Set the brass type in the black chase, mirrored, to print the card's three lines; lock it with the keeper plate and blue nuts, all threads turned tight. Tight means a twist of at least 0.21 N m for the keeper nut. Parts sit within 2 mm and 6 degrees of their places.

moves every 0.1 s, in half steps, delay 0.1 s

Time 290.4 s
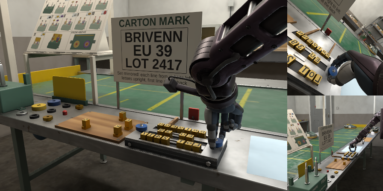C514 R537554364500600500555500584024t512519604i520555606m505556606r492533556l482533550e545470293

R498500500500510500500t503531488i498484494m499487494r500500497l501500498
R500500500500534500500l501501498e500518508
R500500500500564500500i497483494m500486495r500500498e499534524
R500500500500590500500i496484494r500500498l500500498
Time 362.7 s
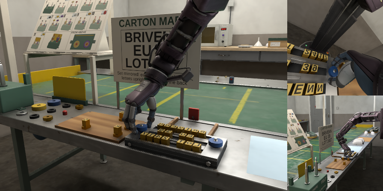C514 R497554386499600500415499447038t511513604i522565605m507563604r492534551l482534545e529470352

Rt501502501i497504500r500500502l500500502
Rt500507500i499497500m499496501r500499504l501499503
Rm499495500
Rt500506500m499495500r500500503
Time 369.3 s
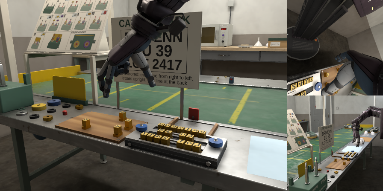C514 R491525370509595529402514484081t513489603i520589604m505589605r492534555l482533549e544455313

hold
hold
hold
hold
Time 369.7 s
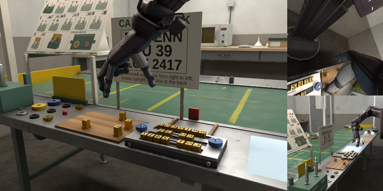C514 R491525370509595529402514484081t513489603i520589604m505589605r492534555l482533549e544455313

hold
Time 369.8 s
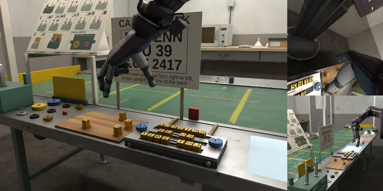C514 R491525370509595529402514484081t513489603i520589604m505589605r492534555l482533549e544455314

hold
hold
hold
hold
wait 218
done
